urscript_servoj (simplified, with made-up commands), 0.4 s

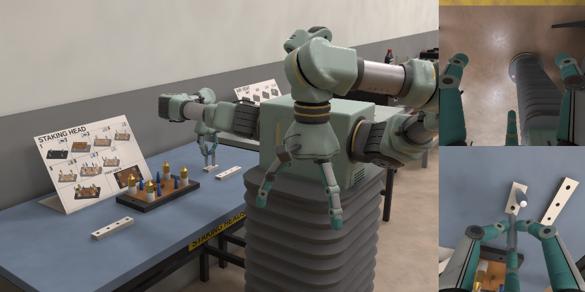R joints 113 90 72 81 57 102 -101, -256 -658 93, 0 0 -100, 20 98 0, 10, tips 0 -13 146, 12 7 146, -11 6 146. L joints 128 38 -105 88 -105 125 -54, 485 229 366, 0 0 -100, 51 -86 0, 142, tips 0 82 147, 71 -41 147, -71 -41 147. Torso joints 393. Base. Camera 1139 570 698, -74 -61 -30, -63 77 -2
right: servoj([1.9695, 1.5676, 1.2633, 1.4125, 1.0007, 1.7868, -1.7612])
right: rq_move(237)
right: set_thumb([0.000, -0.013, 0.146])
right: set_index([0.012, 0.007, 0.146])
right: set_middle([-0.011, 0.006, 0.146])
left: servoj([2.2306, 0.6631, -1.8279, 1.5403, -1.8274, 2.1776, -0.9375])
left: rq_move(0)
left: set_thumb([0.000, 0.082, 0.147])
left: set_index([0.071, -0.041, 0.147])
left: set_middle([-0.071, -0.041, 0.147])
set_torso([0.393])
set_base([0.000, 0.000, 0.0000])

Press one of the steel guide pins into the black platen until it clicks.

right: servoj([1.9790, 1.2348, 1.3559, 1.7371, 0.9703, 1.6557, -1.7008])
right: rq_move(255)
right: set_thumb([0.000, 0.005, 0.136])
right: set_index([-0.009, -0.006, 0.131])
right: set_middle([0.011, -0.008, 0.130])
set_base([0.000, 0.000, -0.0001])
